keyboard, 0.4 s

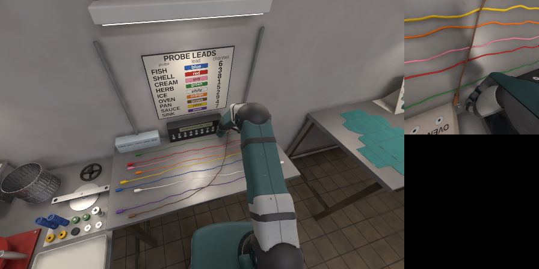R 155 767 735, 40 48 78, -60 78 -17, 0, tips 15 42 124, 17 53 126, 6 44 68. Base. Head 0 48. Camera 1661, 0 74 67, 100 0 0

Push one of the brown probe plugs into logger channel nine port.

> w2
